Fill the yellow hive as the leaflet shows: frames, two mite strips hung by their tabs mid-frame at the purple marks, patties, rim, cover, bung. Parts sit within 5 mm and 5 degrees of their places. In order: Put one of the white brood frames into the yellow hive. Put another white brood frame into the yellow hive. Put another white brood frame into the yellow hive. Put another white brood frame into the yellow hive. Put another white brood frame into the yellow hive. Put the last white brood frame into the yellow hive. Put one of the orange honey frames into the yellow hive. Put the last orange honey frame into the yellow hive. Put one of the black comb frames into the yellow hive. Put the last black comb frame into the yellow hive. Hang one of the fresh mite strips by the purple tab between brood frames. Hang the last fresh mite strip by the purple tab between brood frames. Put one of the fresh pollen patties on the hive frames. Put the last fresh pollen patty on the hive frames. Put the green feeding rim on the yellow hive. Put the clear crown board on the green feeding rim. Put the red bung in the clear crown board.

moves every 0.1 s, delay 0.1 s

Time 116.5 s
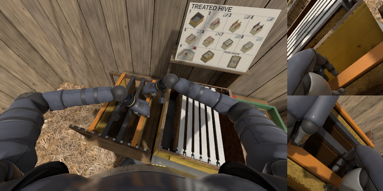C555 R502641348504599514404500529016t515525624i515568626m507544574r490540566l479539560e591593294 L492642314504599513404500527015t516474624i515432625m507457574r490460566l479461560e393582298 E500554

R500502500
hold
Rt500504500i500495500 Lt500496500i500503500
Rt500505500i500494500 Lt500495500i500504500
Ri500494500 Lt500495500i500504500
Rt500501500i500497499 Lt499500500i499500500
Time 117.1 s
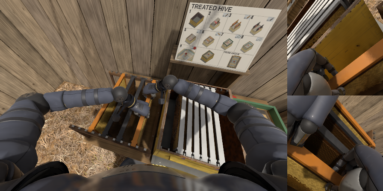C555 R502643348504599514404500529012t515528624i515566626m507544574r490540566l479539560e591594294 L492643314504599513404500527012t516472625i515433625m507457574r490460566l479461560e393583297 E500554

Rt501517495i503481494m500500499r500500498l500500498 Lt501484495i502515495m500500499r500500499l500500499
Rt504533486i507466484m500500497r500500497 Lt503468486i505531486m500500497r500500497l500500497
Rt506543478i509458475r500500497l501500497 Lt505457477i508540477l501500497
Rm500500497r500500497 Lt505459478i507540478m500500497r500500497
Ri509458475m500500497r500500497l501501498 Lm500500497r500500497l501499497
Rm500500497r500500497l500500498 Lm500500497
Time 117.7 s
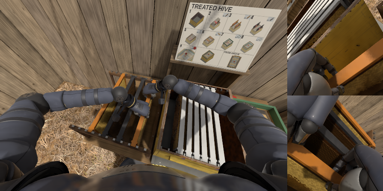C555 R502643348504599514404500529008t515530624i515563625m507544570r490540562l479539556e591594294 L492643314504599513404500527007t515468624i516435625m507457570r490460562l479461556e393583297 E500554

Rm500500497r500500497l500500498 Lm500500497r500500497l500500498
R500499500 L501498500m500500497r500499497l500500498
R500495500t505542478m500500497r500501497l500501498 L501495500
R500490500 L501490500m500500497r500499498l500499498
R499482500m500500497l500501498 L501482500
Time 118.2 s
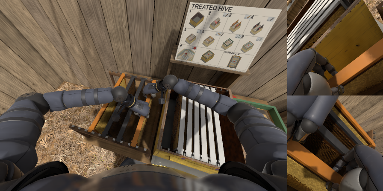C555 R503642347504599513404500529008t515531624i515564625m507544565r491541558l479540553e591593294 L492642314503599513404500528007t515468624i516435625m507457566r490459558l479460553e393583297 E500554

R499473499 L501473499
R499461498i509457475m500501498r499501499l500501499 L501462498m500499499r499499499l500499499
R499454498 L500455499
R500449499 L500449500
R500447499r500502499l500500499e502476512 L500447499m500499499r500499499
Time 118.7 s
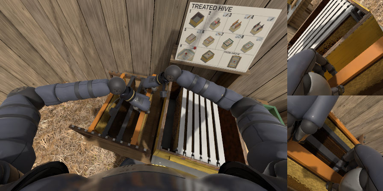C555 R502626348504599514404500529008t515531624i515564625m507545562r490542556l478542551e592588296 L492626314504599513404500527007t516468624i515435625m507456563r490458557l478459551e391577299 E500554

R499445498e501474513 L501444499
R499444498e499474513 L501444499e501471509
R500444498e497475512 L500444499e502471508
R500444498e496474512 L500445499e503472507
R500446498e495473512 L500446499e504473506
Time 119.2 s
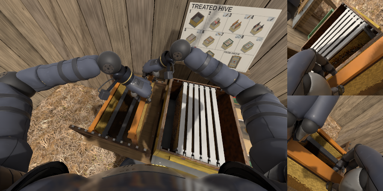C555 R502598348504599514404500529009t515531624i515564625m507545562r490543556l478542551e592576302 L492598314504599513404500528008t516468624i515435625m507455562r490457556l478458551e391563303 E500554

R500449498e494474511 L501448499e505473506
R500455498e494477509 L501455500e505477505
R499464498e495481507 L501464499e504482503
R499474498 L500475499e504487502
R500483498 L500483500e502489501
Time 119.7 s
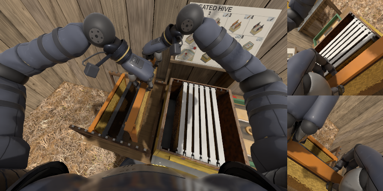C555 R502576348504599514404500528009t514531624i515564625m507545562r490543556l478542551e589564308 L493576314504599513404500528008t516468624i515435625m507455562r490457556l478458551e394551306 E500554

L500490500e502494501
R500495498
hold
hold
hold
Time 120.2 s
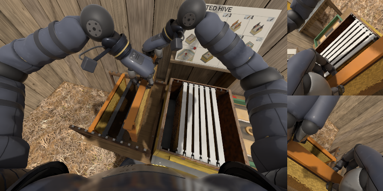C555 R502574348504599514404500529008t514531624i515564625m507545562r490543556l478542551e589562308 L493574314504599513404500528008t516468624i515435625m507455562r490457556l478458551e394549306 E500554

B500500493
B500500482
R501496498 B500500467
B500500455
R503497498 L503497499 B500500444
